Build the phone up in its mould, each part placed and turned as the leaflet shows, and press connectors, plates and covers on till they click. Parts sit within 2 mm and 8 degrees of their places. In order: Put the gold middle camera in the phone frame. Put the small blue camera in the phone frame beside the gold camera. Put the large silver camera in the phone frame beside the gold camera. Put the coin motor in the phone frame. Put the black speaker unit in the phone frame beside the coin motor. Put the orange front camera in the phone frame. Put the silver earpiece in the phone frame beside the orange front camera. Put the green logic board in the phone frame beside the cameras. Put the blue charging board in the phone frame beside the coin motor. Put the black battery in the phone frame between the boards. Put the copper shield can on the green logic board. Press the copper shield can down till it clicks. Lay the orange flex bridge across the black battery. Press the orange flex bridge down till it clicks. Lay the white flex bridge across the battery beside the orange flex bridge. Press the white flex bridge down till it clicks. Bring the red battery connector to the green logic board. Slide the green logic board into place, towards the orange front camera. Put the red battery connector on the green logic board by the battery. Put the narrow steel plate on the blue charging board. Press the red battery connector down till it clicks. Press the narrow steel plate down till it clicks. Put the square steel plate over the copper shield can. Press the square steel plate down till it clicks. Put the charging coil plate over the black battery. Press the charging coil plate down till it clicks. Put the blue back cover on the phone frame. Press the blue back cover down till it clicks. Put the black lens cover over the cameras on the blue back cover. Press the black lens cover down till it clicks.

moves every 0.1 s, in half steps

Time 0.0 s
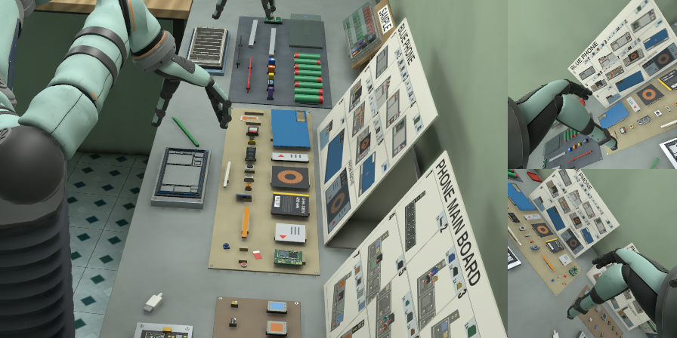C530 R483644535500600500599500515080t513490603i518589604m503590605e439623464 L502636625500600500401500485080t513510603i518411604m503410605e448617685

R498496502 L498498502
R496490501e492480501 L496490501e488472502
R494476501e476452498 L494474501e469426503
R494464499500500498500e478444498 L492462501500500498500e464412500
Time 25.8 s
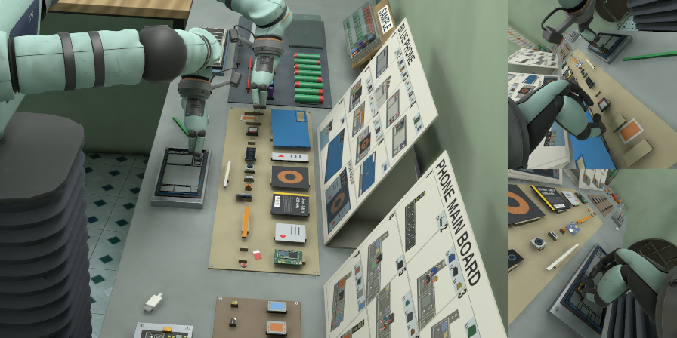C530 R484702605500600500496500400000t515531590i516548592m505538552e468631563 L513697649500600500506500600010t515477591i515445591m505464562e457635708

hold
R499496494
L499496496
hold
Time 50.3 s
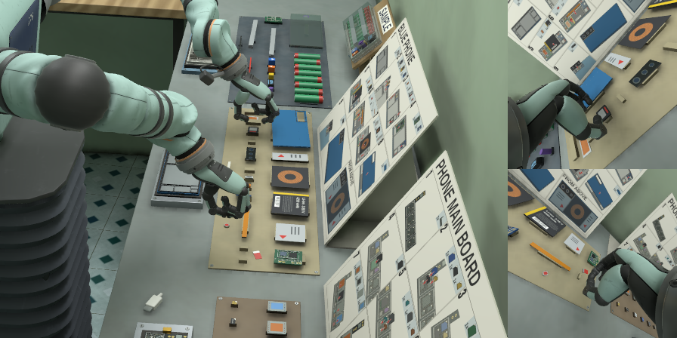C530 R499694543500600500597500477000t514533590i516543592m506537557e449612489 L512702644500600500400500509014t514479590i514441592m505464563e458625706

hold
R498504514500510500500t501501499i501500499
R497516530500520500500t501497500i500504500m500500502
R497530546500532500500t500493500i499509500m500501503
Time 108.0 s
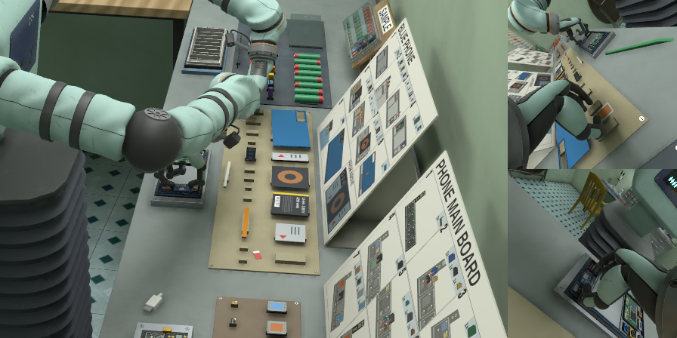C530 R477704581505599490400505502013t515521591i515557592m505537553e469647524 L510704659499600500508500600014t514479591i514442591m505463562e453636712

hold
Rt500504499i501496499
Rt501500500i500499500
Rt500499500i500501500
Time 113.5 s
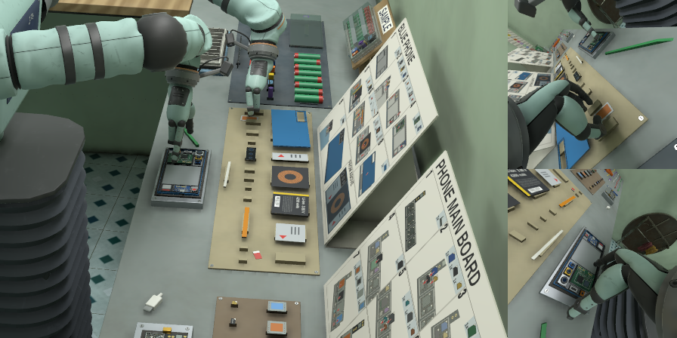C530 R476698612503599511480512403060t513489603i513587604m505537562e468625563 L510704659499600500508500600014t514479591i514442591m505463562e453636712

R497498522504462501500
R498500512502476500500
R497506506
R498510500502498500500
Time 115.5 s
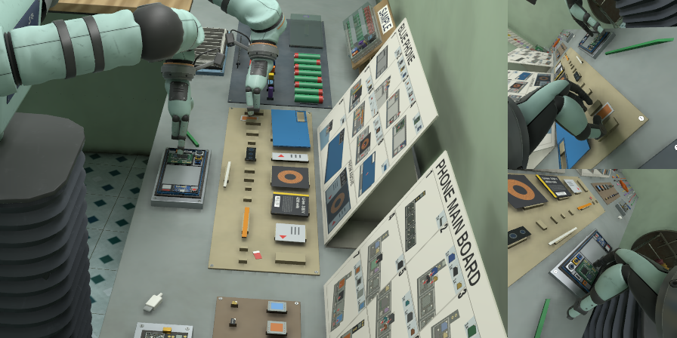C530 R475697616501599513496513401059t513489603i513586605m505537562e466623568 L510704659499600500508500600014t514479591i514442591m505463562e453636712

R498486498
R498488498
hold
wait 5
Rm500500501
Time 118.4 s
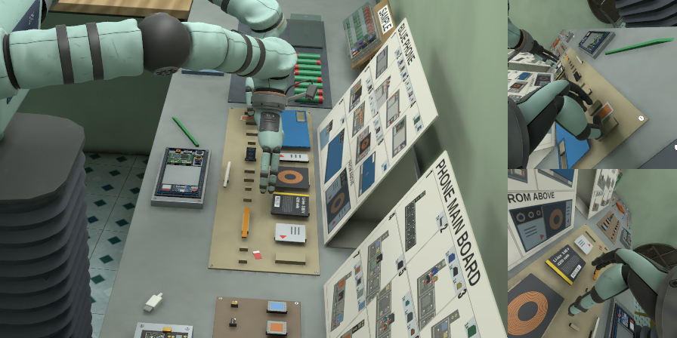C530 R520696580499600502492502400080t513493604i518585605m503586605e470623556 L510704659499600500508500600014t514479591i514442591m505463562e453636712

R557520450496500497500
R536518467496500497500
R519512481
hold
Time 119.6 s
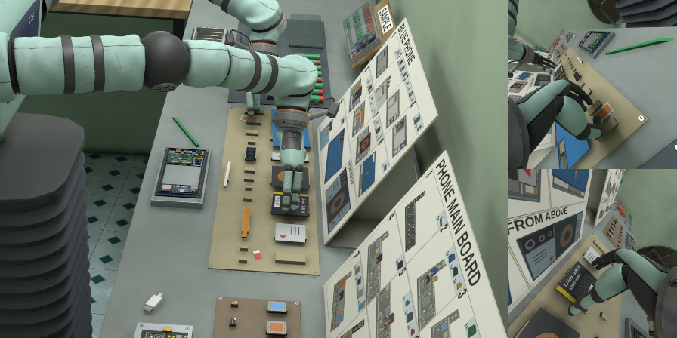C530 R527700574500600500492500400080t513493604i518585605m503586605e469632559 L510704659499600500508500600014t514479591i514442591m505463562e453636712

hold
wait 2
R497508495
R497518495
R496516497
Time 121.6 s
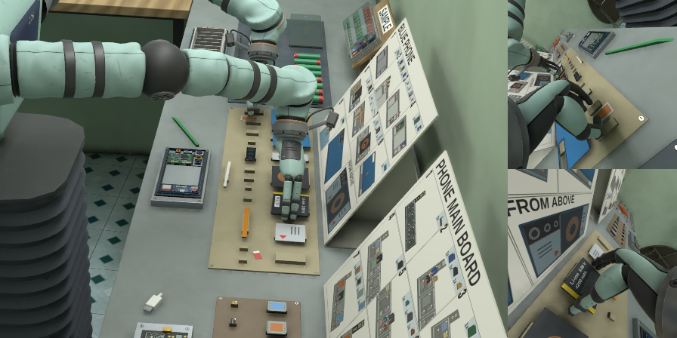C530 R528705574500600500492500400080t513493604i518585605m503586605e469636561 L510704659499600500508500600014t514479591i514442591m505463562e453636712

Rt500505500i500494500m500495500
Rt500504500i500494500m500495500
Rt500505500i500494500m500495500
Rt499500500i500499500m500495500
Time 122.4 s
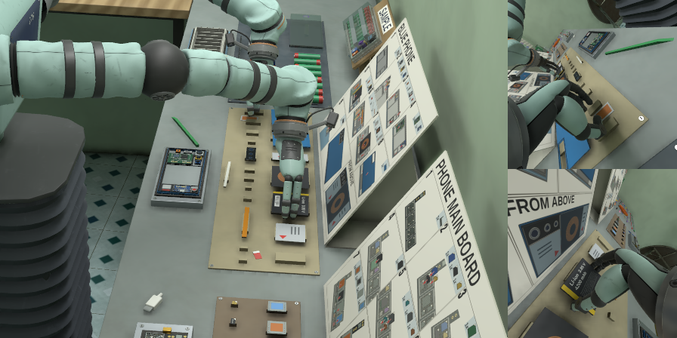C530 R528705574500600500492500400066t513499604i518577605m503578605e469636561 L510704659499600500508500600014t514479591i514442591m505463562e453636712

Rm500497500
Rm500496500
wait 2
R494494497
R494490497
R495482495
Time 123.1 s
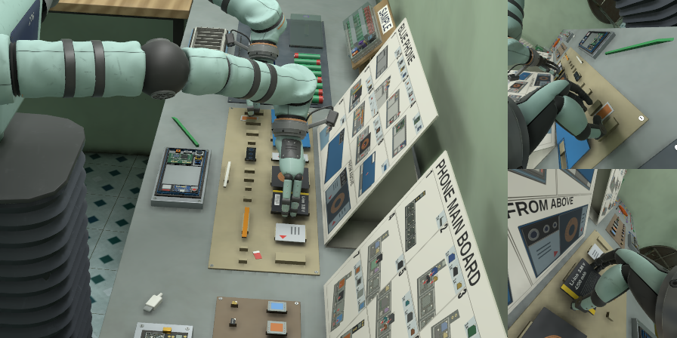C530 R527704574500600500492500400065t513499604i518577605m503578605e469635560 L510704659499600500508500600014t514479591i514442591m505463562e453636712

R492478497502500500500
R481482503
R468486509
R447488516
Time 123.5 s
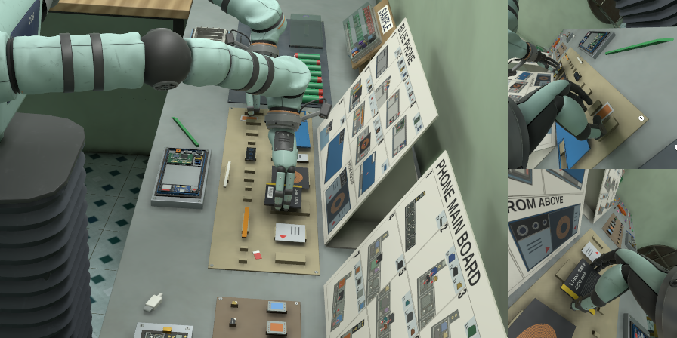C530 R523701576500600500492500400065t513499604i518577605m503578605e470629557 L510704659499600500508500600014t514479591i514442591m505463562e453636712

R429486523500498500500
R419488526e502472476
R414490529e501480484
R414490531500498502500e499484494
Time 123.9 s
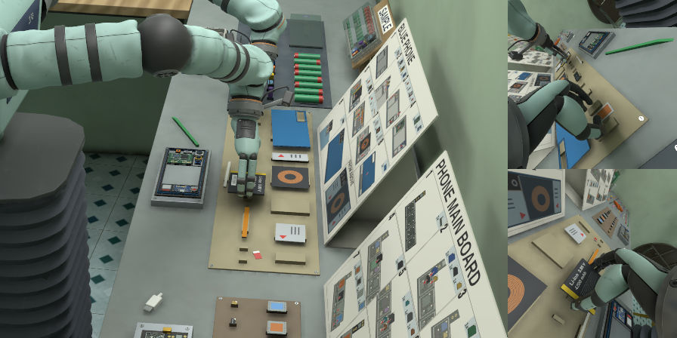C530 R505699582501600500494500400065t513499604i518577605m503578605e470621551 L510704659499600500508500600014t514479591i514442591m505463562e453636712

R414492533
R414494531
R414496531502498502500
R421496528
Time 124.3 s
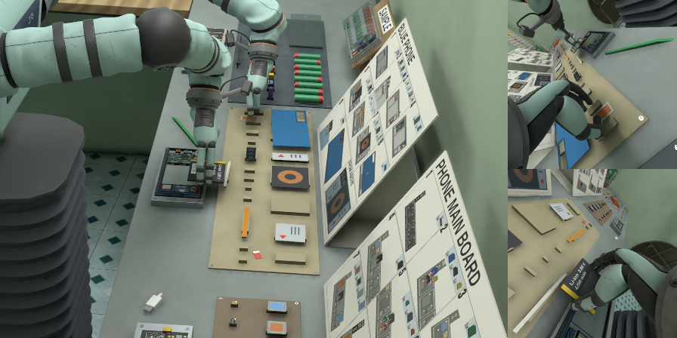C530 R489698589501600500495500400065t513499604i518577605m503578605e470619551 L510704659499600500508500600014t514479591i514442591m505463562e453636712

R429498523
R448498518500500502500
R466500511
R483500505
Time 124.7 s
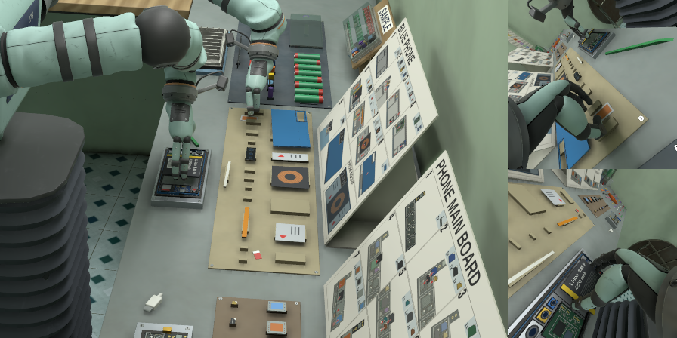C530 R478698593501600500496500400065t513499604i518577605m503578605e470619554 L510704659499600500508500600014t514479591i514442591m505463562e453636712

R494498501
hold
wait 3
R500498498
hold
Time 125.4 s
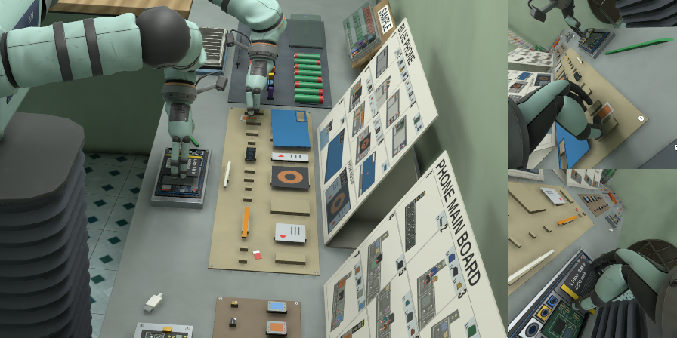C530 R477698593500600500496500400065t513499604i518577605m503578605e470619554 L510704659499600500508500600014t514479591i514442591m505463562e453636712

hold
hold
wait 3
R496504499500500498500
R496510499498502498500
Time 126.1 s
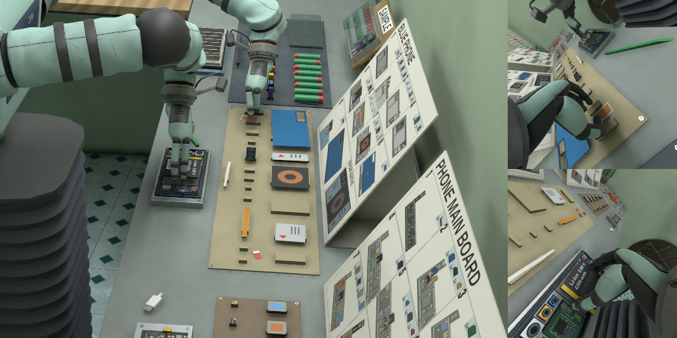C530 R477699593501600500495500400065t513499604i518577605m503578605e470620554 L510704659499600500508500600014t514479591i514442591m505463562e453636712

R496510497
R498506498
R498502498
R498500498
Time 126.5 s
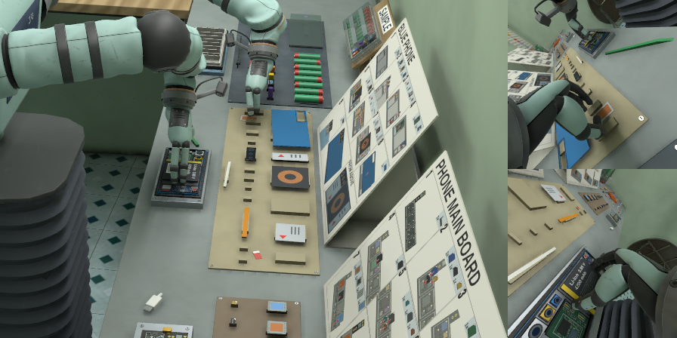C530 R477701593501600499495499400065t513499604i518577605m503578605e470621555 L510704659499600500508500600014t514479591i514442591m505463562e453636712

R498498498500500498500
hold
hold
Rt500507501i500495500m500498500
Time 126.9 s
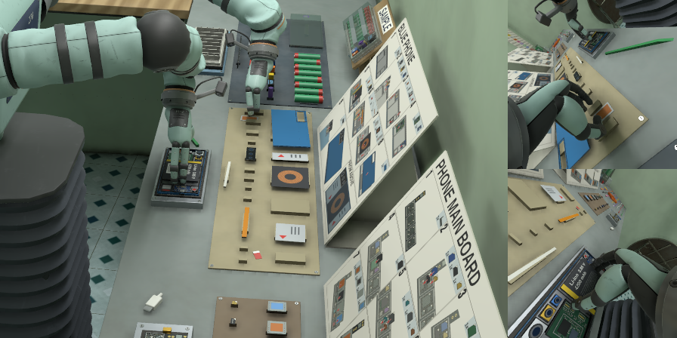C530 R477701593502600499495499400065t513499604i518577605m503578605e470621555 L510704659499600500508500600014t514479591i514442591m505463562e453636712

Rt501500500i500499500m500499500
Rt500499500i500501500m500501500
Rt500499500i500502500m500502500
Rt500499500i500503500m500503500
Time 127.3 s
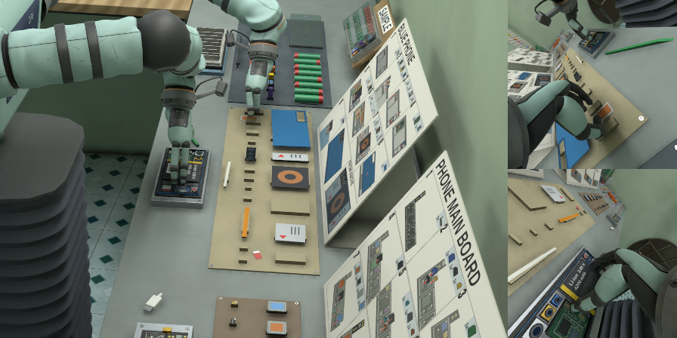C530 R477701593502600499495499400069t513497604i518578605m503578605e470621555 L510704659499600500508500600014t514479591i514442591m505463562e453636712

Rt500498500i500503500m500504500
Rt500497500i500505500m500508500
Ri500504500m500509500
Rm500509500
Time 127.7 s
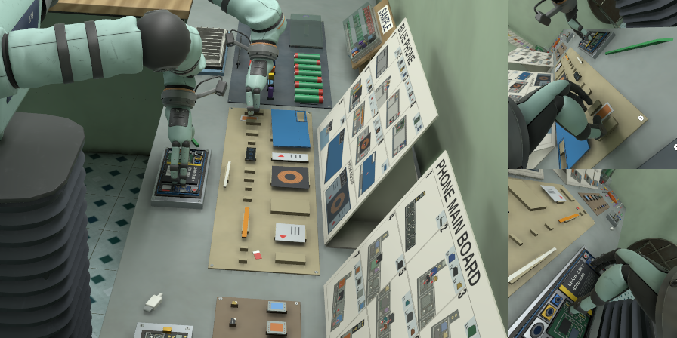C530 R477701593502600499495499400076t513494604i518584605m503580605e470621555 L510704659499600500508500600014t514479591i514442591m505463562e453636712

Rm500510499
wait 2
Rm501501500
Rm500497501
Rm500496501
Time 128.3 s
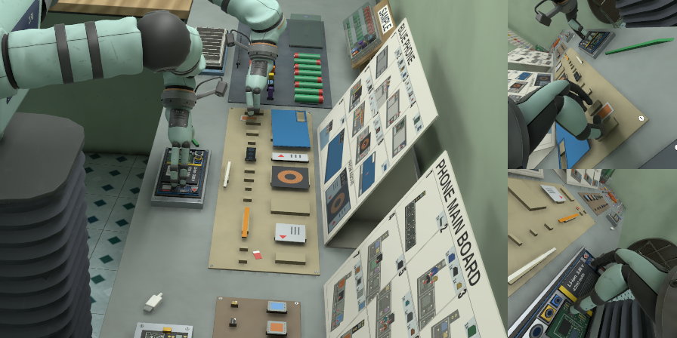C530 R477701593502600499495499400080t513494604i518584605m504589605e470621555 L510704659499600500508500600014t514479591i514442591m505463562e453636712

R498494500m500495501 L498492500
R498486498 L498486498
R501478492500494500500t500496499i500505499m500503500 L498484502502496498500t499506500i499495500
R507476483500484500500 L497486508504488499500t499511501i499489500
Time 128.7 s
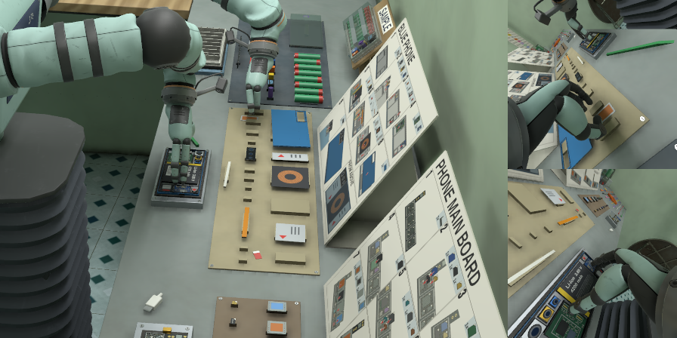C530 R478699593502600499497499400080t513493604i518586605m503585605e470619554 L510702660500600500507500600016t514480591i514441591m505463562e453634712

R515474468500470500500m500504500 L497488516506478499500t499515505i499485506
R526474451500456500500e500466451 L500490526510464500500t499516510i499483512
R534478441500446500500e498464439 L501490533512458502500t500516512i500485512
R537482433500440502500 L499490530512458502500t501515507i501489506
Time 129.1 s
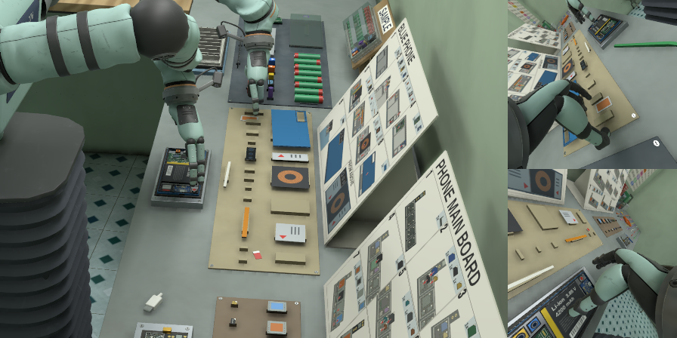C530 R482694585502600500523500403080t513490603i518589604m503589605e469611544 L511701665499600506486494599041t513497599i512422601m505463562e448630716

R537486431500438502500 L500492524510464502500i501492500
R539492431500436500500 L499496518506474501500t500506499
R539496433500436500500 L498498510504486501500
R539500433500438500500
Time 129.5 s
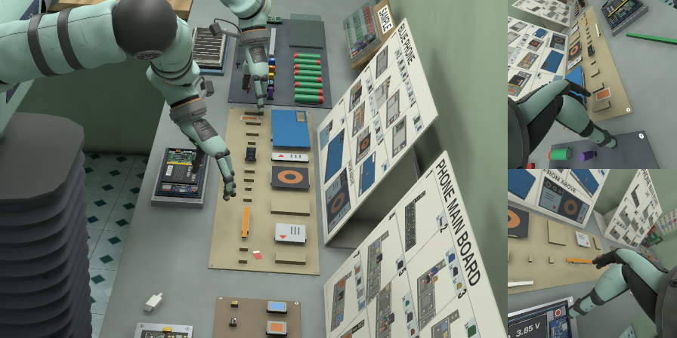C530 R493693569500600501570500429080t513490603i518589604m503589605e466604526 L511700670495599512463487592060t513510603i513411603m505463562e446627718

R539504431500438498500 L498496500
R539510431500438498500
R537514435500440500500 L498496498
R534518441500444500500
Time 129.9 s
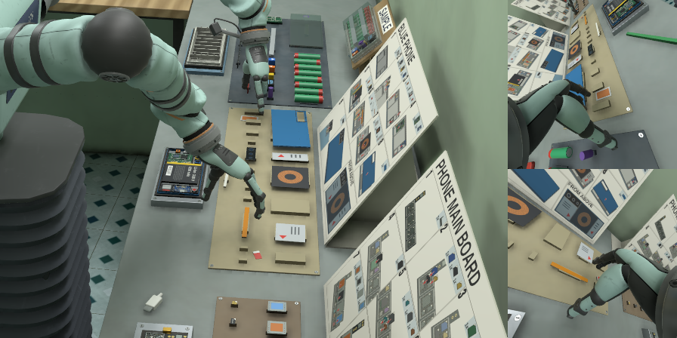C530 R502695554499600500595501470080t513490603i518589604m503589605e459604506 L511700670495599512463487592061t513510603i513411603m505463562e446627718

R526520451500456498500
R518520466500472498500
R511512482500484500500
R503504492
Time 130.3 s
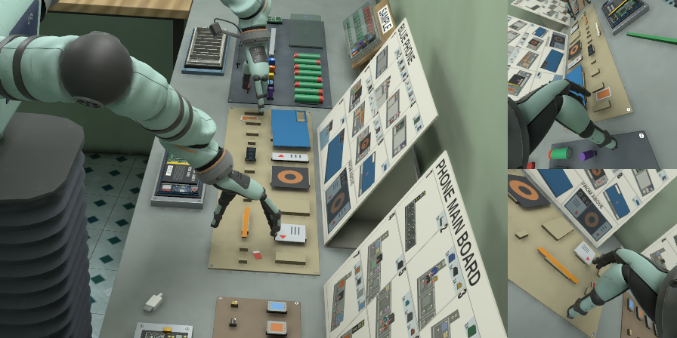C530 R506700546500600500600500494080t513490603i518589604m503589605e455608498 L511700670495599512463487592061t513511603i513411603m505463562e446627718

hold
hold
hold
hold
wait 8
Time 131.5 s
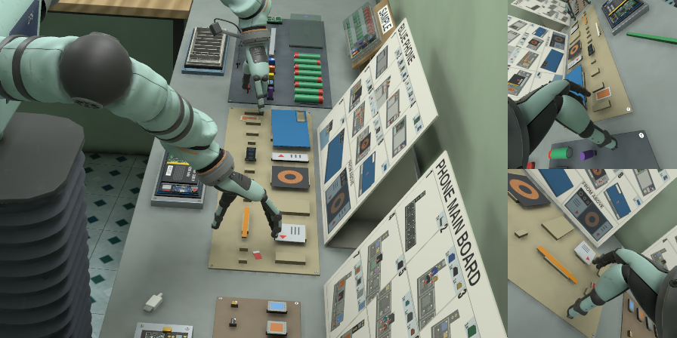C530 R506700546500600500600500494080t513490603i518589604m503589605e454608497 L511700670495599512463487592061t513511603i513411603m505463562e446627718

L498506500500498500500
L498516500
L498514500
L498508498
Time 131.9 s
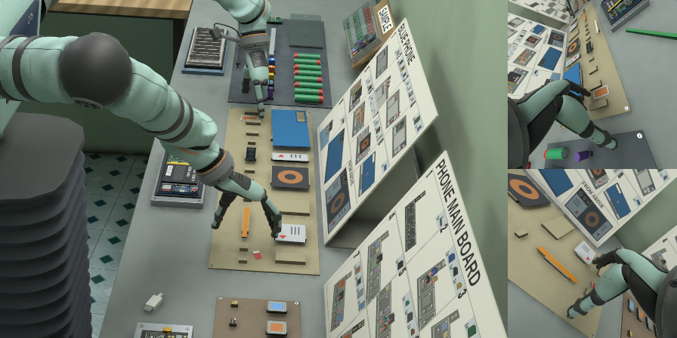C530 R506700546499600500600500494080t513490603i518589604m503589605e454608497 L511703670495599512462487592061t513511603i513411603m505463562e446628717

L496504497
L496500499
L492498501
L486498500
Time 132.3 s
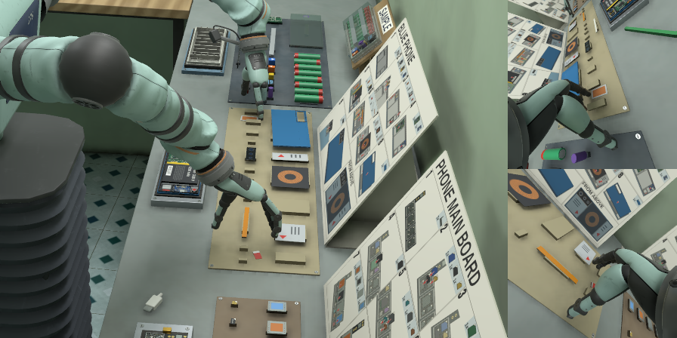C530 R506700546500600500600500494080t513490603i518589604m503589605e454608497 L511704670495599512462487592061t513511603i513411603m505463562e446629718

L484496499
L484496499
L484496501
L486496502
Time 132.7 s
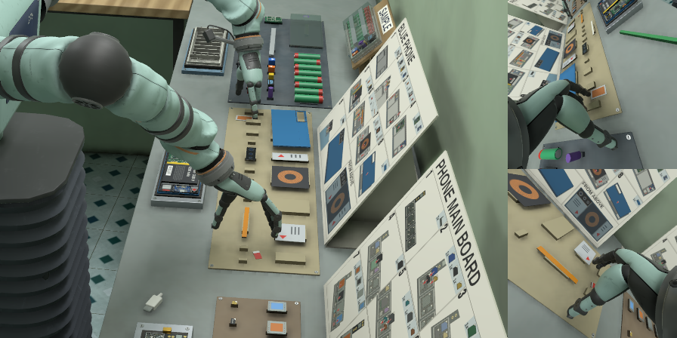C530 R506700546500600500600500494080t513490603i518589604m503589605e454608497 L507704671495599512462487592061t513511603i513411603m505463562e444628719

L486498500
L486498500
L490496498
L496494499500498500500t500493501i499506501
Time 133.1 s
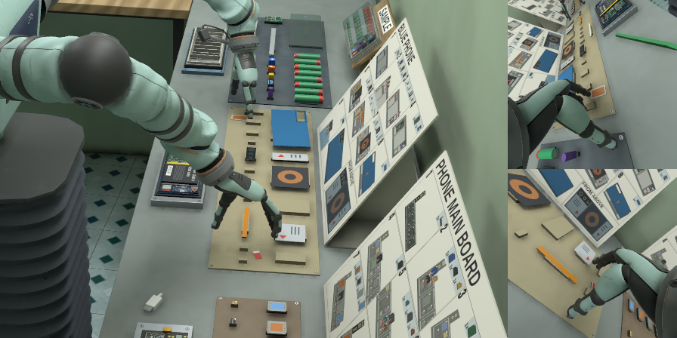C530 R506700546500600500600500494080t513490603i518589604m503589605e454608497 L505704671495599512462487592061t513511603i513411603m505463562e442627720

L499488496t500489498i499514495
L500482490t500486493i500518488
L499478484t500486487i501514488
L499480480t500489489i501510492
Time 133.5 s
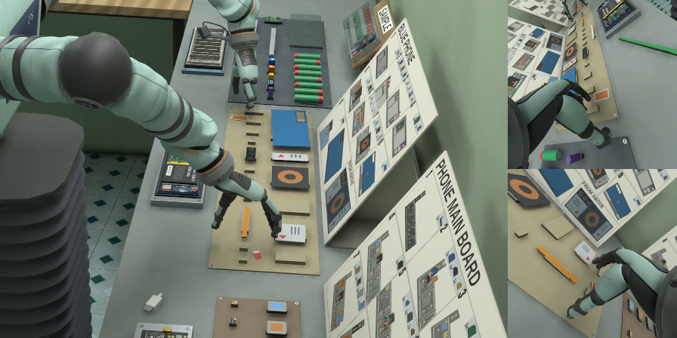C530 R506700546499600500600500494080t513490603i518589604m503589605e455608497 L505702669495599512461487591038t513497600i513429596m505463562e443626720

L500488486t500489493i501510498e509494493
Lt500490498i500505500e507496495
Lt500495499i500505500
Lt500498500i500503500
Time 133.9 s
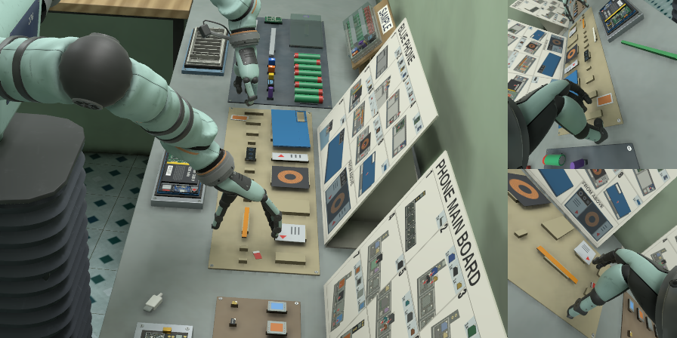C530 R507700546499600500600501494080t513490603i518589604m503589605e454608497 L505700667495599512461487591019t513483591i514439592m505463562e443625719

hold
Lt500499500
Lt501497500i500501500
Lt500499499i500502499
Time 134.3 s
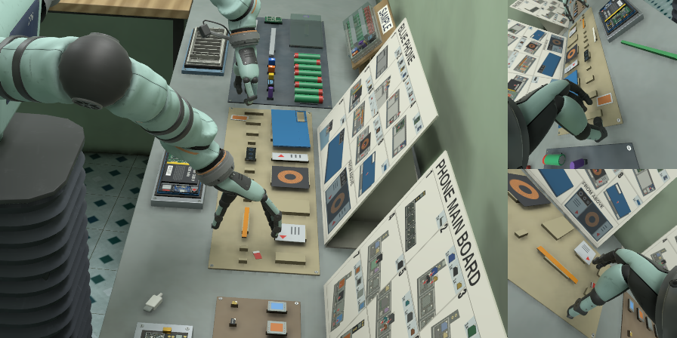C530 R506700546500600500600500494080t513490603i518589604m503589605e454608497 L505700667495599512461487591017t513482591i514441592m505463562e443625719

Lt500499500i500501500
Lt500499500i500501500
Lt500497499i500503499m500500499
Lt501499500i500499500m500500501
Ri499500500m500496500 Lm500500501
Ri498500500m500478497 Lm500500501
Ri496500500m500457482
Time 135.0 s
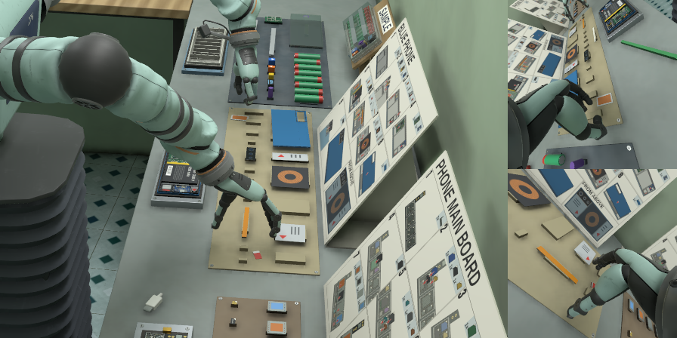C530 R506700546500600500600500494080t513490603i517589604m503582605e454608497 L505700667495599512461487591014t514480591i514442591m505463563e443625719

Ri496500500m501455462 Lm500500499
Rm502472465
Rm501490479
hold
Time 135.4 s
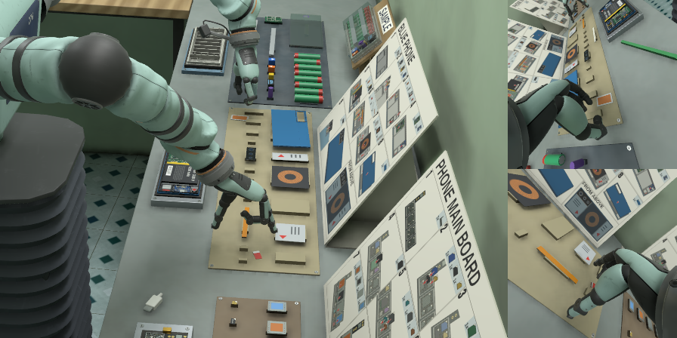C530 R506700546500600500600500494060t513490603i513588604m505537568e454608497 L505700667495599512461487591015t514480591i514441591m505463562e443625719

Rm500499495
hold
Rt500508501i500496501 L498496498498504500500
Rt500511498i500491498 L497498493496512497500
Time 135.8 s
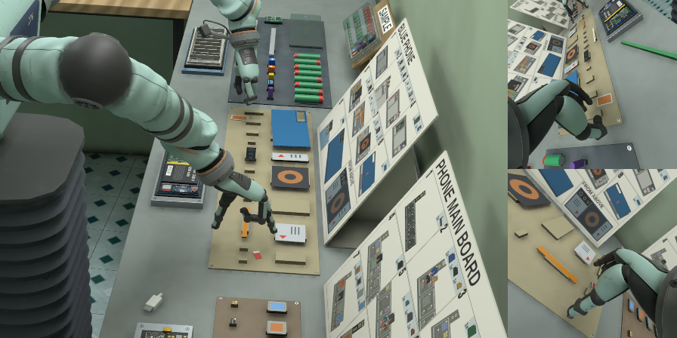C530 R506700546500600500600500494057t513491604i513586605m505537563e454608497 L505700667495599511463488592015t514480591i514441591m505463562e443625719

Rt500514492i500488492 L496502487494520497500
R498500498t500513487i500490489 L495504481492534499500
R498502498t500510489i500491488 L496508477490544498500
R498502500t500510493i500490493 L496510477488546498500
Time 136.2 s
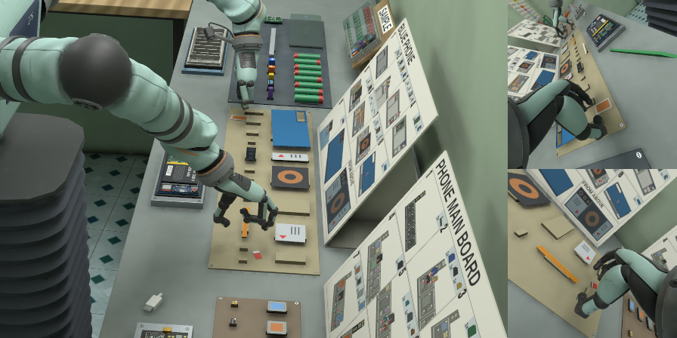C530 R506700546500600500600500494032t514509593i513571595m505536563e455609497 L505702663499600506486494599015t514480591i514441591m505463562e446630718

R498500500t500510497i500490496 L495508479490542498500
R498500500t501511499i501491499 L496506485492530499500
R496500499t501510500i501488500 L496504489496518501500
R496500499i501490500 L497498493498508500500
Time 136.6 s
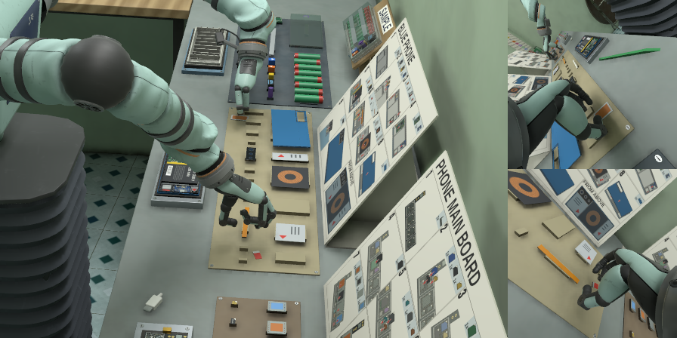C530 R506701546499600500600500494014t514521591i514558591m505536563e455609497 L505704660500600500510500599015t514480591i514441591m505463562e450635715

R498502498i501495500
R498502498t500504500i500497500
R498500500t499496499i500497499m500500499 L498498500
R498500500t500495500i500499500m501500500
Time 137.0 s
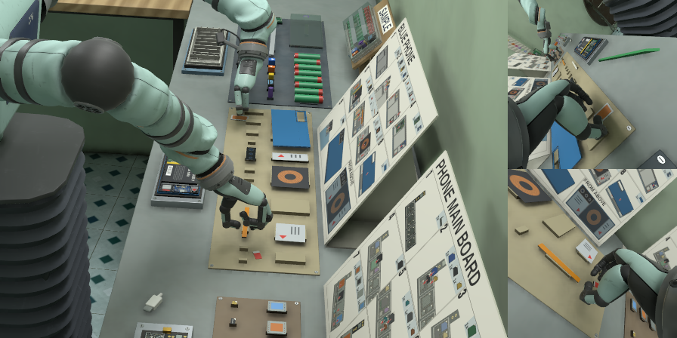C530 R506702546499600500600501494006t514525591i515552592m505536562e455610497 L505704660500600499511500599015t514480591i514441591m505463562e450635715

R498502500t500502500i500499500
Rt501503500
Rt500504500
R498498498t500500499i500498499m499500500
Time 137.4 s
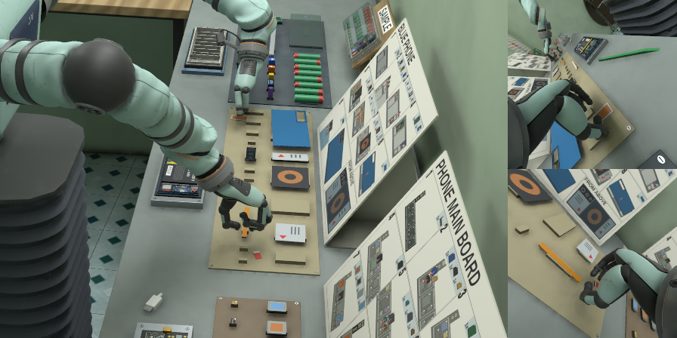C530 R506703546500600500600500494005t514526590i515551591m506536562e455610498 L505704660500600500511500599015t514480591i514441591m505463562e450635715

Rt500499500i500499500
R498498500t500499500
Rt500503499i500498499m500500499
Rt501500500i500501500
Rt500501500m500501500
Rt500501501 L496500499
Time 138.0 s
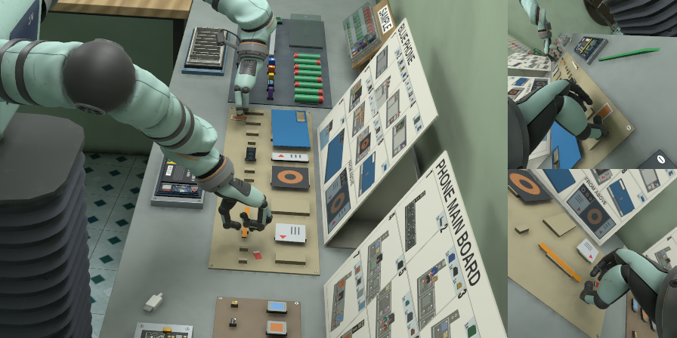C530 R507703546500600500600500494005t515526590i515551591m505537562e455610498 L505704660500600500511500599015t514480591i514441591m505463562e450635715

Rm500500501 L492510501502500500500e507500495
Rt500501500 L492518501
L494516501
L496512499
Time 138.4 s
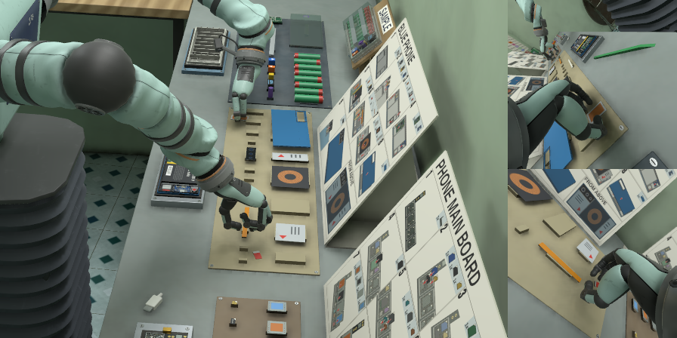C530 R507703546499600500600501494004t515527591i515552591m505536563e455610497 L504708660500600500511500599015t514480591i514441591m505463562e450636715

L498506500
L498502500
hold
Li500500501
R498498500
hold
Lt500496500i500503501
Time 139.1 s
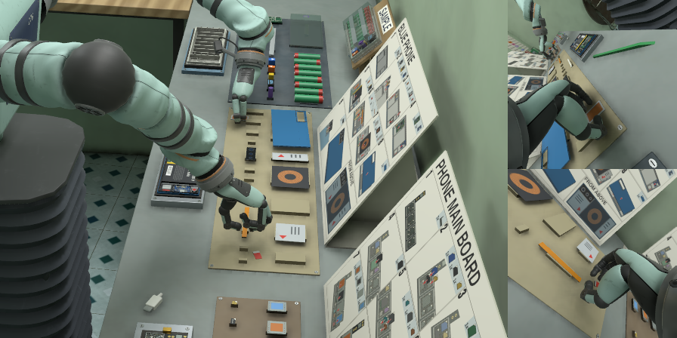C530 R506703546500600500600500494004t515527590i515552591m505536563e455610498 L504709660500600500511500599014t514480591i514442591m505463562e450636715

Lt500495500i500504501
Li500505501
Lt500497500i500505500
Li500505500
